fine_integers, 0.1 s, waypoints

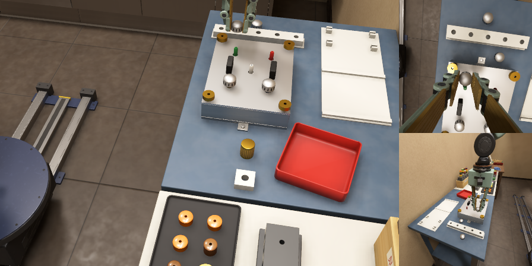R 853 165 123, 0 -1 -100, 100 0 0, 29. Camera 916 -806 782, -10 66 -74, 99 17 1
85349,16485,12335,22241,22146,-73,2864

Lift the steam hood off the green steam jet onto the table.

84678,20416,9335,22258,22223,3,0
